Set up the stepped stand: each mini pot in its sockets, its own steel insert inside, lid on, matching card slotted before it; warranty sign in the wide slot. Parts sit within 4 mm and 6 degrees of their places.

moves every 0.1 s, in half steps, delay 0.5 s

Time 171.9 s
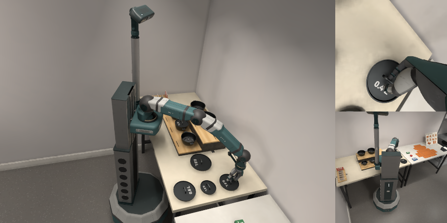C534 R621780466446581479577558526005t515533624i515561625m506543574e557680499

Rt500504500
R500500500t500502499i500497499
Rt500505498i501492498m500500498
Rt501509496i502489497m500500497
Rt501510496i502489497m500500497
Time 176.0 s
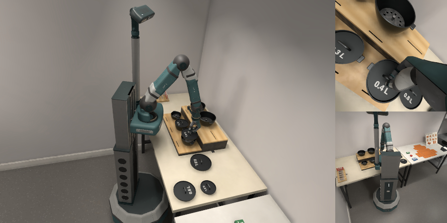C534 R559754552447584488582554518000t515543623i516558625m507545563e527614543

R498504498500500498500
R498516496502502494500
R498520496502504492500
R500518498
R500516500
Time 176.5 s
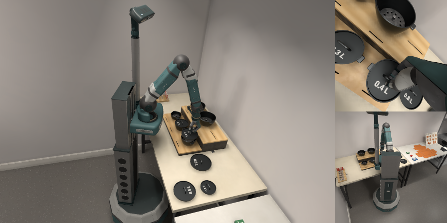C534 R559754552447584488582555518000t515543624i516558625m507545563e527614544

R500514500
R500508500
hold
hold
R500498500
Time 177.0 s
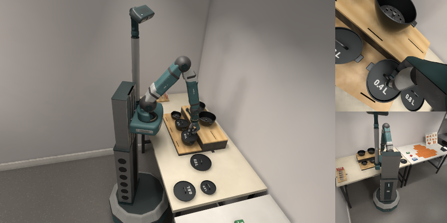C534 R558759552450586489584551517000t516543624i516558625m507545563e530616544

hold
R500500500t500503499i501495499
R500498500t500501500i500501500
Rt500498500i500502500
Rt500496500i499504500
R504488500t499489500i499506500m500500502
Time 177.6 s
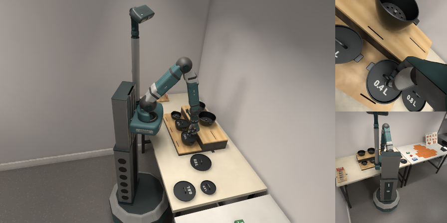C534 R558760552450586489584551517000t517543624i516557625m507545563e532617544

R512472502i499507500m500500504
R514462492500510500500m500499504
R510458474502526502500i500501500m500497505
R507466450502544502500i500497500m500498505
R507480430504560502500m500500503
R506492418504572502500m500500502
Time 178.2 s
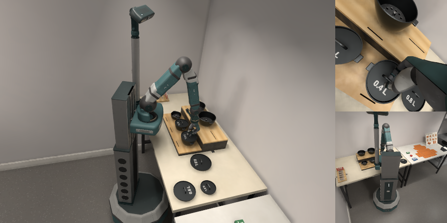C534 R559759552450586489584551517004t516536624i515564625m507545564e531617544

R504500412504578502500m500500502
R498506408504578502500
R494512406504578500500m500501502
R492514404504580500500
R490516404504580500500
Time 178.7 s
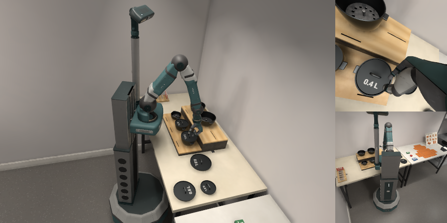C534 R562751541449585510584552486007t516531624i515564625m507543571e525612537

R486518404504578500500m499501501
R484520404504578500500
R480520402504580500500
R478522402504580500500
R474524404504578500500
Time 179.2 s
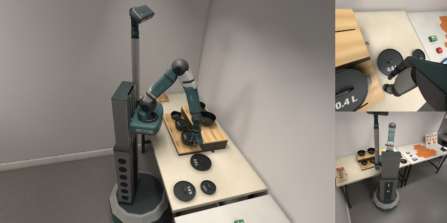C534 R562753519470584546553554435007t516531624i515564625m507543573e524612524

R470524405502578498500
R466524403502580498500
R464526403504580500500
R462528403504580500500
R458530405502580498500
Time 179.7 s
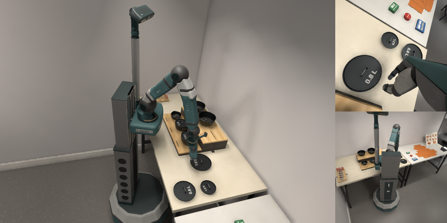C534 R559758494509582557497558418008t516531624i515563625m506544574e524616508

R456528407502578498500
R454528409502576498500
R459526421502566500500
R467520439502552500500
R477514462500532500500
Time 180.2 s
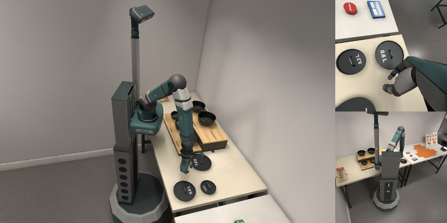C534 R551764468546580539444560443008t516531624i515563625m506544574e520622493

R490506484500514500500
hold
hold
hold
hold
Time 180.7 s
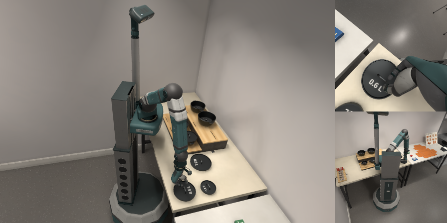C534 R542770447561579508422561485008t516531624i515563625m506544574e515629480

R500516500
R504532498498500500500
R512538500498498500500
R518534502500496500500
R518526504500496500500
R514518502
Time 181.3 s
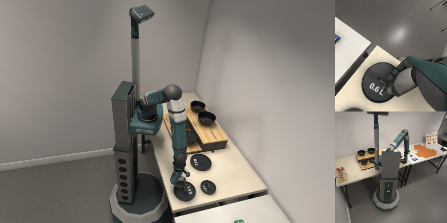C534 R541771446561579506422561487008t516531624i515563625m506544574e514630479

R508510502
R502502500500498500500
hold
Rt499504500i500496500
hold
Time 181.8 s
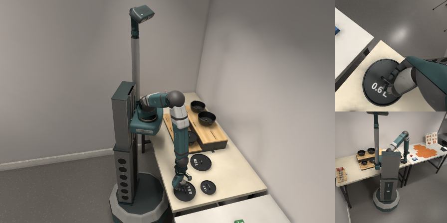C534 R545780446561579507422561485008t516531624i515563625m506544574e518637476

Rt500504500i501496500
Rt500504500i500496500
Rt500504500i500496500
Rt500504500i500499500
Rt500504500i500501500
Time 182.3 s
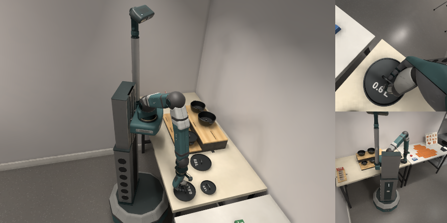C534 R545780446561579508422561485005t515533624i515561625m506544574e519638475

Rt500501499i500497499
Rt500504498i501492498m500500499
Rt501508497i502488496m500500497
R500500500t501511496i502487495
Ri502488496m500500497
Rm500500497
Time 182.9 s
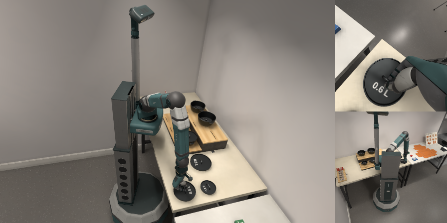C534 R545780446561579508422561485000t515538625i516558626m506544574e519638475

Rm500500497
Rm500500497
hold
R500496500m500500497
R508488502500494500500
R520478502500484500500m500500497
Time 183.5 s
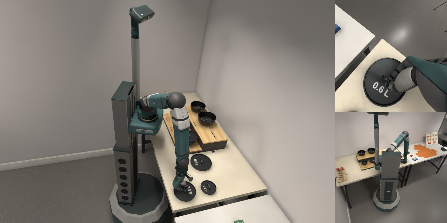C534 R545781446561579508422561485000t515539624i516556625m506544570e519639475

R534470503498474500500
R542464503498466500500t501509497m500500497
R548464505500462500500
R550466505500462502500
R550466505500462500500
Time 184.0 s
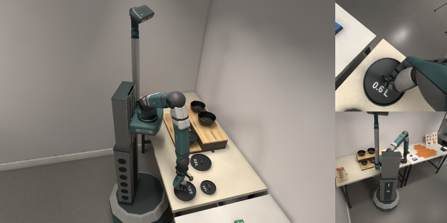C534 R547779447560579510423561482000t515540623i516556626m506544566e519638476

R550466505498462500500
R552466505498462500500
R552466505500462500500
R552466505500462502500
R552466505500462500500
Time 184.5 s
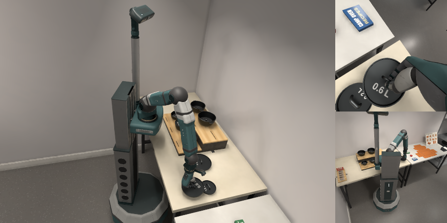C534 R559771448554580528432561458000t515540623i516556626m506545563e522634481

R552466507498462500500
R552466507498462500500
R554466507500462500500
R554466507500462502500
R554466507500462500500
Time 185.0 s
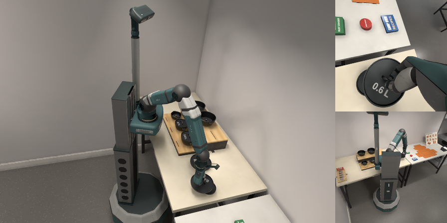C534 R572763450540580545451560437000t515540623i516556626m506544563e526633486

R554466507498462500500
R552466507498462500500
R554466507500462500500
R556464507500462500500
R556464509498462500500
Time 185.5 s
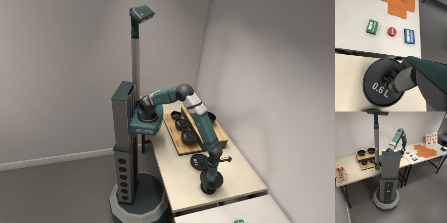C534 R586755453521581555475559423000t515540623i516556626m506544563e531634489

R554466509498462500500
R554464509500462500500
R554464509500462500500
R556464511498462500500
R556466511500462500500
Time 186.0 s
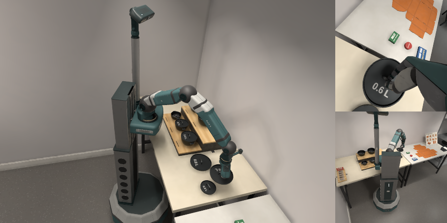C534 R600746455500581559504559419000t515540623i516556626m506544563e536637492

R554466511500464500500
R546470509500470500500t502508497i502487495m500501500
R534476507500476500500
R518486504500486500500
hold
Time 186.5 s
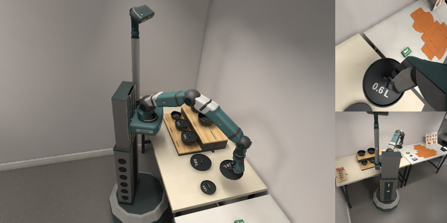C534 R614738457479581554532558425000t515540623i516556626m506544563e542644494

hold
hold
R500496500
hold
B500500502
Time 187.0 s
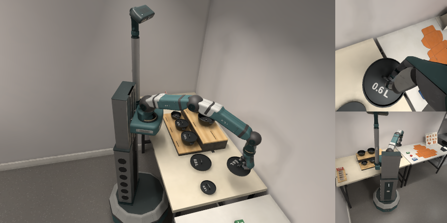C534 R623732459467581548547558434000t515539623i516556626m506545563e548653495

B499500508
B498500517
B497500526
R500496502 B496500535
R500496502 B495500543
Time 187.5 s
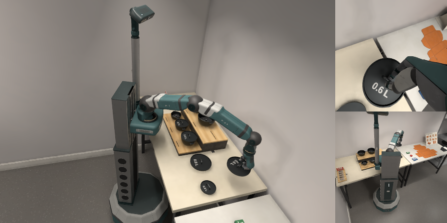C534 R623733459468581548547558434000t515539623i516556626m506545563e548653495

R500496502 B495500550
B494500557
R500496502 B493500563
B492499569
B491499574
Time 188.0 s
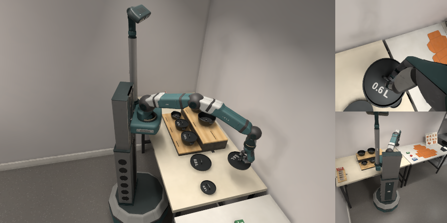C534 R628733473463581545553558438000t515539623i516556626m506545563e550653501

B491499578
R498496500 B491499580
B491499582
B490499583
R500496500 B490499583
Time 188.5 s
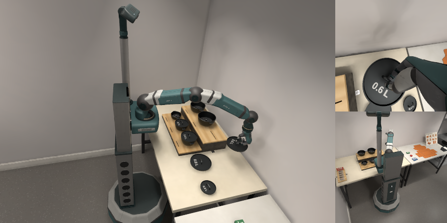C534 R634733513454581536565558452000t515539623i516556626m506545563e552653521

B491499582
B491499580
R500496500 B491499577
B492499573
B493499569
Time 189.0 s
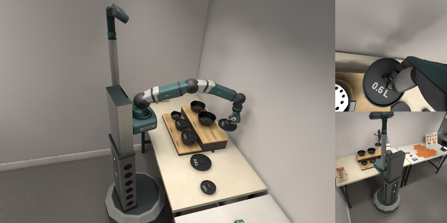C534 R629733565445581520577558474000t515539623i516556626m506545563e548653547

B493499563
B493499557
R500496496 B494499550
B495500543
B497500534
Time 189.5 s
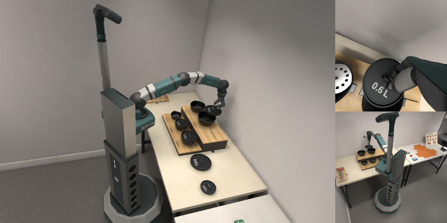C534 R609732610442581504581558497000t515539623i516556626m506545563e537653571

R502496498 B498500526
R502496498 B498500518
R502496496 B499500509
hold
hold
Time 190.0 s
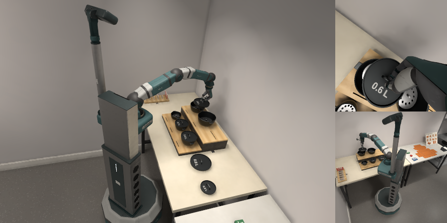C534 R590733636442581493580558512000t516539623i516556626m506545563e525653585

hold
R500496500
hold
hold
R500514498504500496500
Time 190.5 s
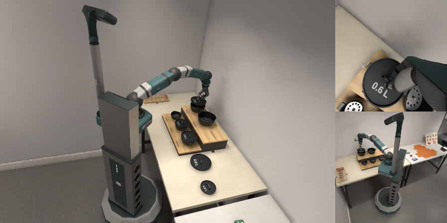C534 R585733641443581490580558516000t516539623i516556626m506545563e522653588

R498530496506500492500
R498532496
R500524498502500496500
R502518500
R502512500
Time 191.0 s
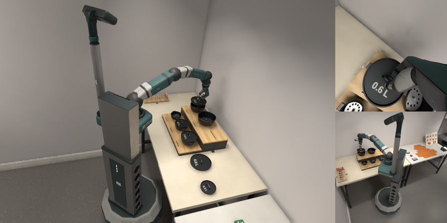C534 R585733641443582490580558516000t516539623i516556626m506545563e522653588

hold
R500500498
hold
hold
R498500500t500506498i501491496
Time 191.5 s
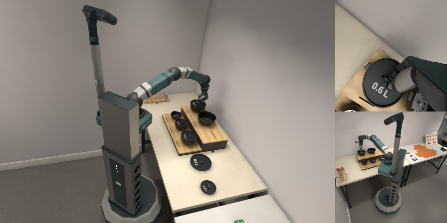C534 R585741641446584492582554517000t516539623i516556626m506545563e522652588

Rt500502500i500497499
Rt500499500i500501500
R500494500t500497500i499503500
R508478500t500495500i499505500
R514462498500502500500t500493500i499506500m500498504
R512450480i500505499m500499504
R503446458500498500500i500503500m500500505
R497456428498496500500i500501500m500500503
R496474402t500499501m500498505
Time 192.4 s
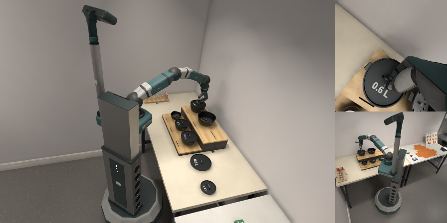C534 R585741641446584493582554517000t515537624i516559626m506545563e522653588

R496492390498498502500
R496502388498496502500m500499504
R496510390
R498514390498498500500m500501502
R498520390
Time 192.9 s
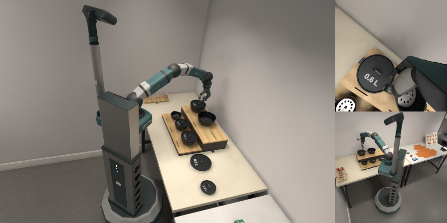C534 R587729630447584492582554518008t515531624i515564625m506544568e520644582

R496522388498500502500m500501501
R496524390
R496526390498502502500
R496530392
R498532392498502500500
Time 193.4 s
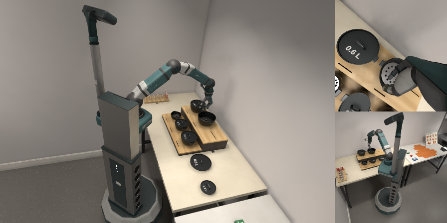C534 R586731600447584489582554518008t515530625i515564625m506543573e518631568

R498532392
R496534392498502502500
R496536392498504502500
R496538394
R496540396500504500500
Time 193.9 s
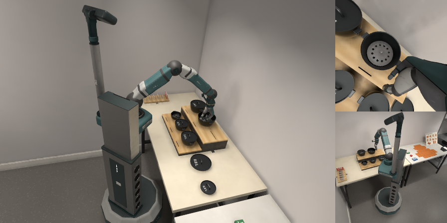C534 R585738570445583489581556516008t515530625i515564625m506543574e519628556

R496542396500504500500
R498544396500504500500
R496550400
R496556404500502500500
R496562412500502500500
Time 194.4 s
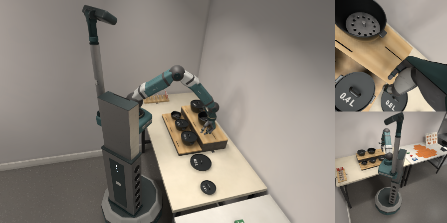C534 R584748542444582490581557514008t515530625i515564625m506543574e523630542

R499560434
R499554460
R498532484
R498512496
hold
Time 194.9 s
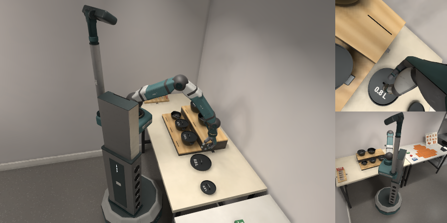C534 R583762515443582491581558510008t515530625i515564625m506543574e527639528

R500500500500500500500
hold
R500502500
R500514498500504500500
R498530496500508500500
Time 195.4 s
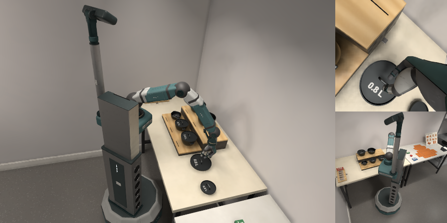C534 R582771508443582491581558510008t515530625i515564625m506543574e531647522

R492536494500508500500
R486534494
R482526496
R486518498
R492510500
R498504500
R500500500500502500500
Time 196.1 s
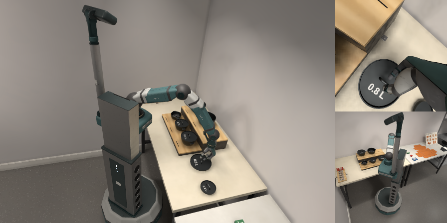C534 R582776507443582494581558507008t515530625i515564625m506543574e532651521

Rt500506500i500497501
hold
Rt500506499i500496500
Rt500506500i501493500
Rt500505500
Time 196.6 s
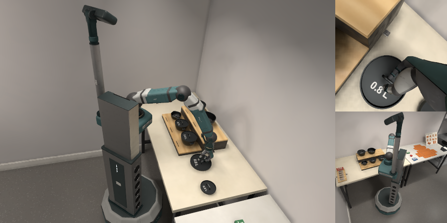C534 R579780506443582494581558507008t515530625i516563625m506543574e533652520

Rt500504500i500499500
Rt500501499i501495498
Rt500505498i501491497m500500499
R500500500t501510496i502486495m500500497
Rt501512496i502484495
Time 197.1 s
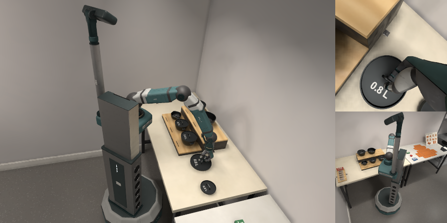C534 R579780506443582494581558506000t515537624i516558626m506543574e533652520

Rm500500497
Rm500500497
R500494500m500500497
R500470502m500500497
R500442504
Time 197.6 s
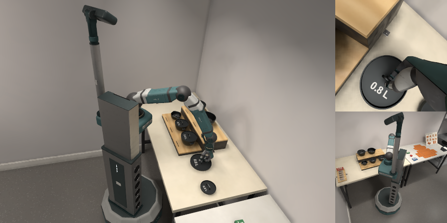C534 R579781506442582494581558506000t515540624i516555626m506543572e533652520

R502412508m500500497
R504392516500498500500
R509386528m500500497
R509390540500498500500
R511400554500498500500
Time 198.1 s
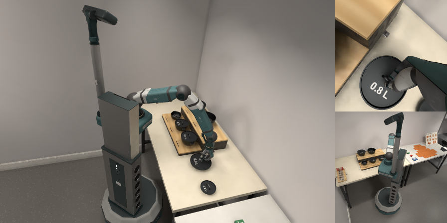C534 R579777506443582494581558506000t515540624i516556626m506544568e532651520

R515408568500496500500m500501498
R518422582500494500500
R520436592500494500500
R520450600500496500500
R522460604500496500500
